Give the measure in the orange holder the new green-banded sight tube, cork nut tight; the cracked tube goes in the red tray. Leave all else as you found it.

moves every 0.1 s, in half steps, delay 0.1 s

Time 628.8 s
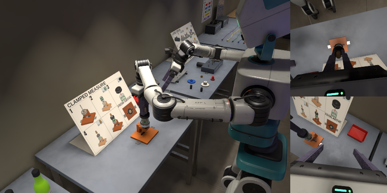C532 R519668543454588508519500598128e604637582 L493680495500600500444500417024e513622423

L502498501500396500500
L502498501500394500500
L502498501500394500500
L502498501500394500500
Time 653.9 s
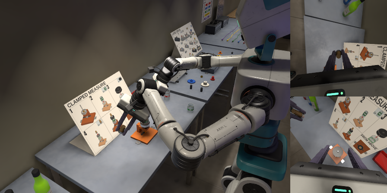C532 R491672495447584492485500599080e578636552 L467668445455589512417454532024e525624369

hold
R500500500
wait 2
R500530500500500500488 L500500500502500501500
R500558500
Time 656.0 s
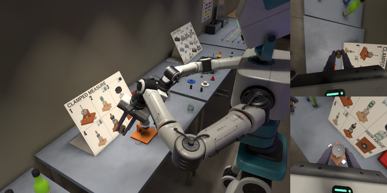C532 R491682495447584492485500599053e579641552 L467668445455588512417453531024e526624368

R506452501
R534456516501502498500
R566466533
R587482545498504499500
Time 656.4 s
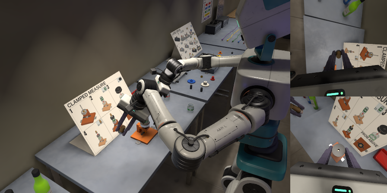C532 R499673498446584493486499599053e581638558 L467668445455588513417453531024e526624368

R597500548498506499500
R600518547
R593534546501504498500
R575562538501504498500
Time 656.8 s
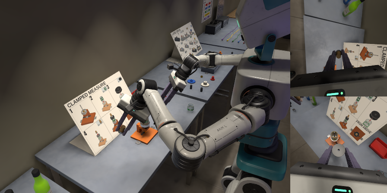C532 R519675508446584494489500599053e595643572 L467668445455588513417453531024e526624368

R556588528499504497500
R533604515499504497500
R513608505501504498500
R504608502500504500500
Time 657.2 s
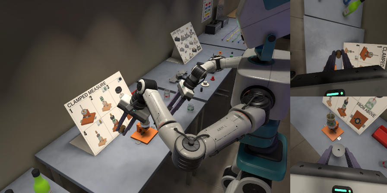C532 R527700512447585496492500600053e605653576 L467668445455588512417453531024e526624368

R502600501500504500500
R502576501
R500552500500502500500
R500530500
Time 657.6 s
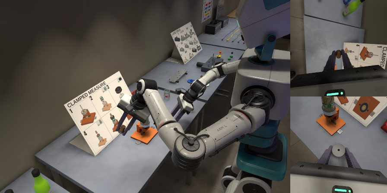C532 R527714513447585497494500600053e610661574 L467668445455588512417453531024e526624368

R501514498
R500508500
R500506500
R500504500
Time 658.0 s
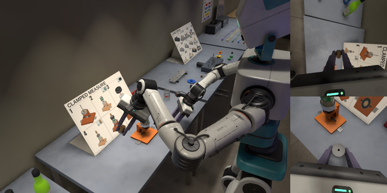C532 R527716512447585497495500600053e610662573 L467668445455588512417453531024e526624368

hold
R502502501500500500500
hold
R500502500500500500519
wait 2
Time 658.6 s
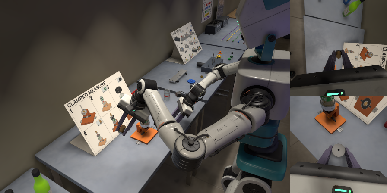C532 R527716513446584497495500600053e610662573 L467668445455588512417453531024e526624368

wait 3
R500500500
hold
hold
R500478500
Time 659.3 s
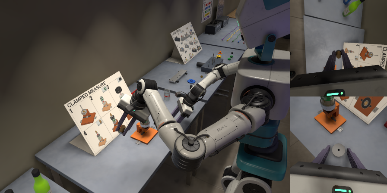C532 R527717513446584497495500600072e610663573 L467668445455588512417453531024e526624368

R500452500
R494428494500496500500
R486414488499494502500
R466416470501492503500
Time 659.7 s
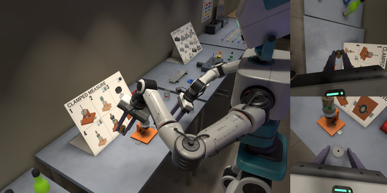C532 R527705512446584496493500600072e606657574 L467668445455588512417453531024e526624368

R446430453501492503500
R430442444499492502500
R425454446499492502500
R415478459
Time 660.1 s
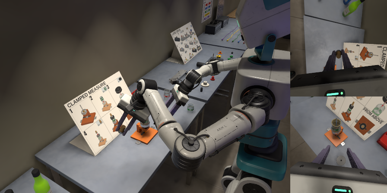C532 R512689500445583492486500599072e592651565 L467668445455588512417453531024e526624368

R409500471499498502488
R419512481
R438516489
R457512495501500503500
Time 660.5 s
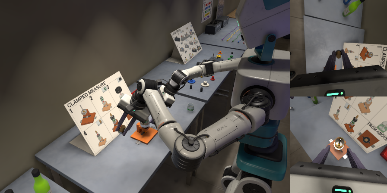C532 R496690496446583491485500599061e583648554 L467668445455588512417453531024e526624368

R474508497
R487504500
hold
hold
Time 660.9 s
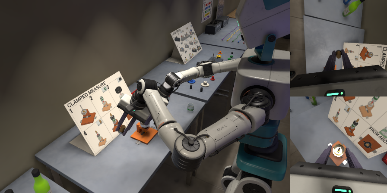C532 R491692495445583492485500599060e582648552 L467668445455588512417453531024e526624368

R502502501499500502478
hold
R499500502500500500500
hold
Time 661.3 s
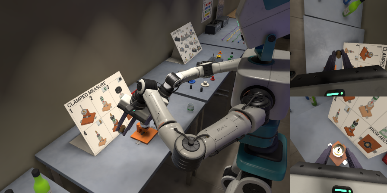C532 R491692495444583491485500599049e582648553 L467668445455588512417453531024e526624368

hold
R501500498500500500495
hold
R500500500
hold
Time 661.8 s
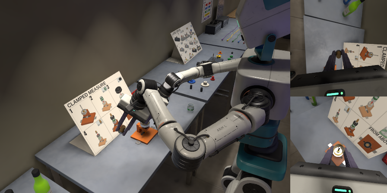C532 R491692495444583491485500599041e582648552 L467668445455588512417453531024e526624368

hold
R500488500
R500472500
R500456500
R501446498
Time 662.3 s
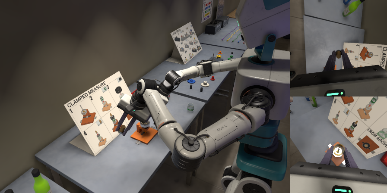C532 R491686495444583491485500599041e581646553 L467668445455588512417453531024e526624368

R500434500
R500428504
R496430528500506500500
R493442555500512500500
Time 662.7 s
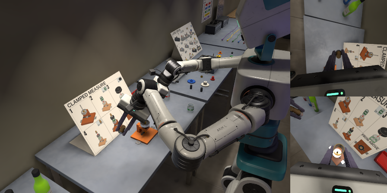C532 R491670499444583493488500599041e579638554 L467668445455588512417453531024e526624368

R489468583500514500500
R487490600500516500500
R487502609500516500500
R487502609500514500500
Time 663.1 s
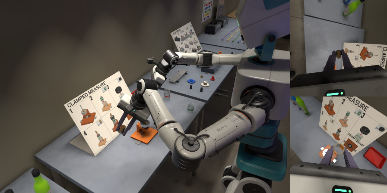C532 R489667518444583499498500600041e583636562 L467668445455588512417453531024e526624368

R488504607500514500500
R488504607502516501500
R485502608502516501500
R485502608500514500500
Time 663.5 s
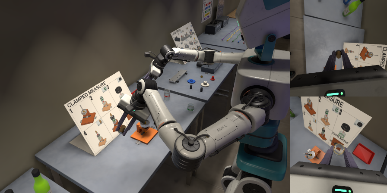C532 R486668542444583505509500600041e588635568 L467668445455588512417453531024e526624368

R488502607500514500500
R488504607502514501500
R488510607502516501500
R488522603500516500500
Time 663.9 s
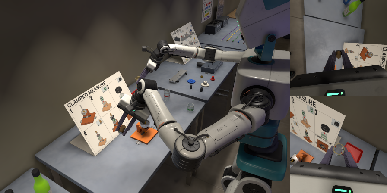C532 R483670568445583512521500598041e591633572 L467668445455588512417453531024e526624368

R488536598502514501500
R489550592502514501500
R493570576502516501500
R494586558502516501500
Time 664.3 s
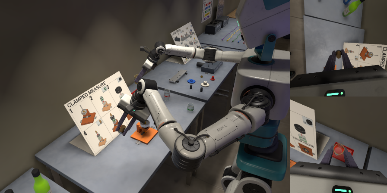C532 R481683587447583518532500595041e591635571 L467668445455588512417453531024e526624368

R496590537502514501500
R499584520500512500500
R498562508500508500500
R499538502502504501500
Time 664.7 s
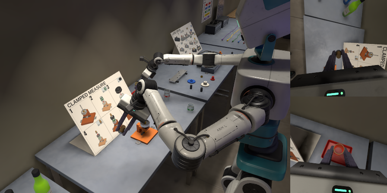C532 R480698591449583522539500592041e590641568 L467668445455588512417453531024e526624368

R501518498
R501508498500502500500
R500500500
hold
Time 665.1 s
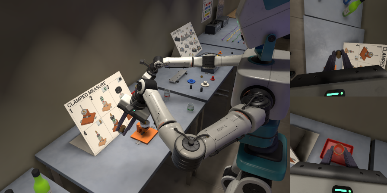C532 R480700591449583523540500592041e590642567 L467668445455588512417453531024e526624368

hold
hold
R500524500
R500548500
R500552500
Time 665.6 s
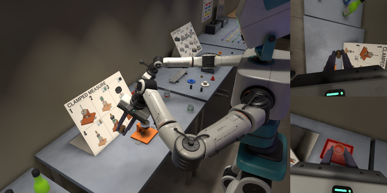C532 R480703591449583523540500592041e589644566 L467668445455588512417453531024e526624368

R500538500
R500522500
R500514500
R500510500
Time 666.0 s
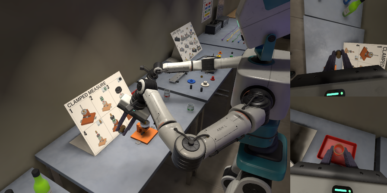C532 R480711591449583523540499592041e589646564 L467668445455588512417453531024e526624368

R499508497
hold
R500500500
hold
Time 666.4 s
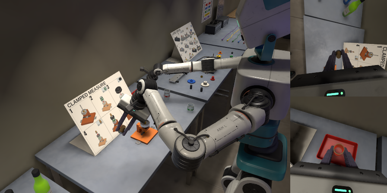C532 R480712591449583523540500592041e588647563 L467668445455588512417453531024e526624368

hold
R500500500500500500514
hold
hold
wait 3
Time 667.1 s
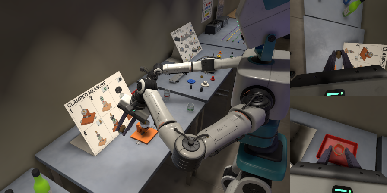C532 R480712591449583523540500592055e588647563 L467668445455588512417453531024e526624368

R500500500
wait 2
R500484500
R500468500
R500452500
R505444498498500499540
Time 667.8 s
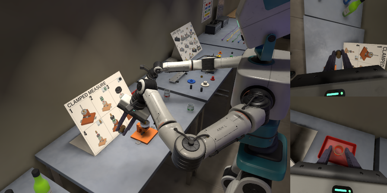C532 R480706591449583523540500592055e589645566 L467668445455588512417453531024e526624368

R524438490498498499540
R546442477499498497540
R573460466499498497540
R589480457497498496526
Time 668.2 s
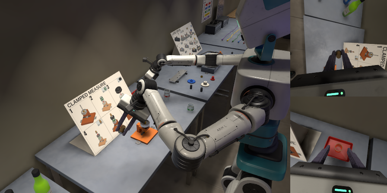C532 R489694586449583522539500592095e599643576 L467668445455588513417453531024e526624368

R595492454497498494500
R595496451
R595500451498498495500
R596504452497498494500
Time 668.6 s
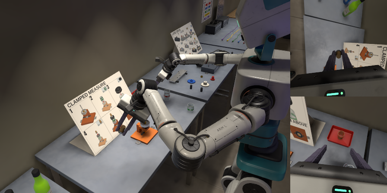C532 R510692576451584521538499593100e614646585 L467668445455588513417453531024e526624368

R596506452497498494500
R596508452
R596512452498498495500
R595514454497498494500
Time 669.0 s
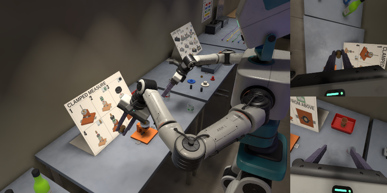C532 R531693565453586519537499593100e627647589 L467668445455588512417453531024e526624368

R594516453497498494500
R595516451
R594518453498498495500
R587518456
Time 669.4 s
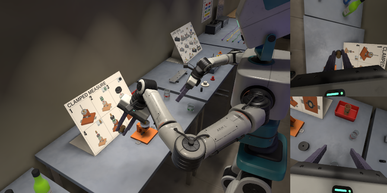C532 R551696555454587518535499594100e639647591 L467668445455588512417453531024e526624368

R569512465497498496500
R550506475497498496500
R528506486
R510508494
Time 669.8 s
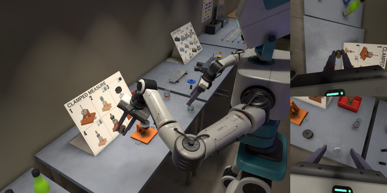C532 R563698549456588516534500594100e645647592 L467668445455588512417453531024e526624368

R500506500
hold
hold
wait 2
R500522500500500500460
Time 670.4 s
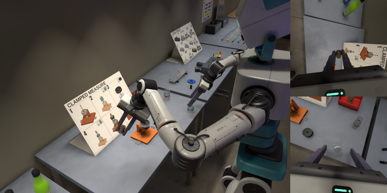C532 R563699549456588516534500594100e645648591 L467668445455588512417453531024e526624368

R498544499
R498554499
R500552500
R500540500
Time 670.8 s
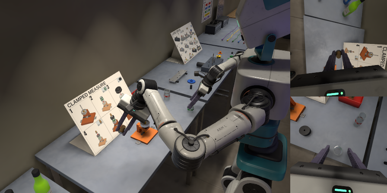C532 R563709549456588516534500594060e647652590 L467668445455588512417453531024e526624368

R498524499
R499510497
hold
R502500501
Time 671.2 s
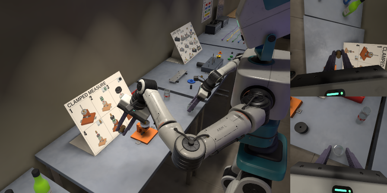C532 R562712549456588516534500594060e647653589 L467668445455588512417453531024e526624368

R502500501500500500477
R500500500
hold
hold
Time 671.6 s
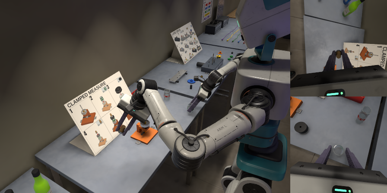C532 R563712549456588516534500594042e647653589 L467668445455588512417453531024e526624368

hold
hold
R500500500500500500495
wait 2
R500472500
R500440500
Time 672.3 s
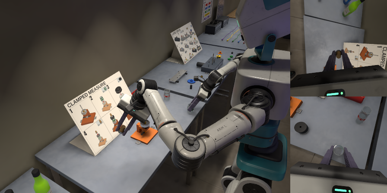C532 R563710549456588516534500594041e647652590 L467668445455588512417453531024e526624368

R500412500500494500500e488460514
R498398499500488500500e486448517
R496390495499486497500
R490392490499486497500
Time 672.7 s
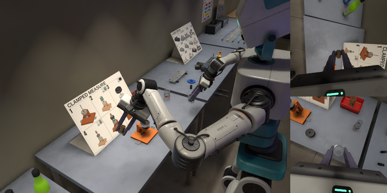C532 R562689549455588513528500596041e644643593 L467668445455588512417453531024e526623368

R469404474500486500500
R445420459500486500500
R425442446500486500500
R416462437500486500500
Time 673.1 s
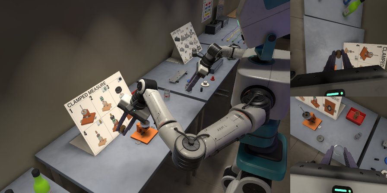C532 R549670539455589507516500599041e624639591 L467668445455588512417453531024e526623368

R412476432500486500500
R410484431501486503500
R410492431501486503500
R409498433498486504500
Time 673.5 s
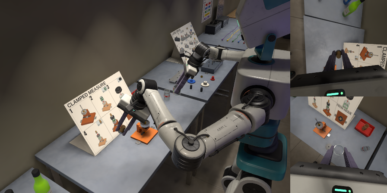C532 R532667526455589504507499600041e601637580 L467668445455588512417453531024e526623368

R407500432498486504500
R407500432499486502500
R408498430499486502500
R410500431500486504500
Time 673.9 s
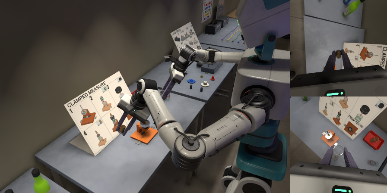C532 R512667510455589498496500600041e586634566 L467668445455588512417453531024e526623368

R411504434500486504500
R415508438498486504500
R431510451498490504500
R452512467499494502500
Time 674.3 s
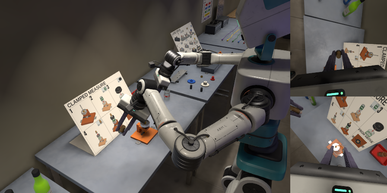C532 R495668497455589494487500599041e576631551 L467668445455588512417453531024e526623368

R475512484501496503500
R492510498
R499506502499500502500
hold
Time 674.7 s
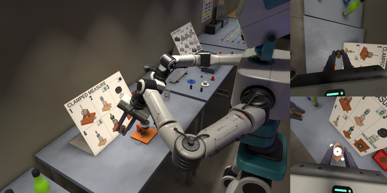C532 R491670495454589493485500599041e575632548 L467668445455588512417453531024e526623368

R500502500
hold
hold
hold
R500524500
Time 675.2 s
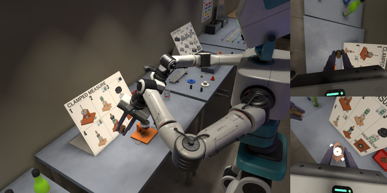C532 R491671495454589493485500599041e575632548 L467668445455588512417453531024e526623368

R500550500
R501564503
R501564503
R500554500
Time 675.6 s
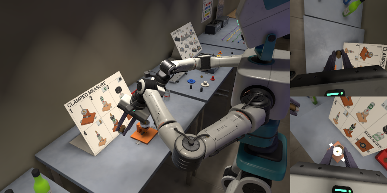C532 R491683495454589493485500599041e577638549 L467668445455588512417453531024e526623368

R500538500
R500524500
R502516501
R500510500
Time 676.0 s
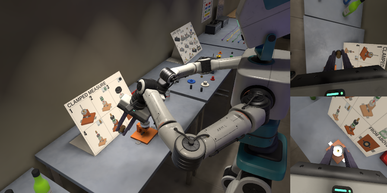C532 R492689495454589493485500599041e578641549 L467668445455588512417453531024e526623368

R500508500
R500510500
R500508500
hold
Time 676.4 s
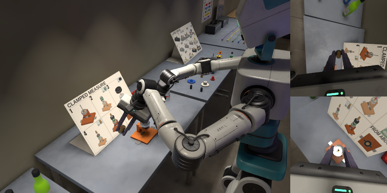C532 R491691495454589493485500599041e578642549 L467668445455588512417453531024e526623368

hold
R500504500500500500521
hold
hold
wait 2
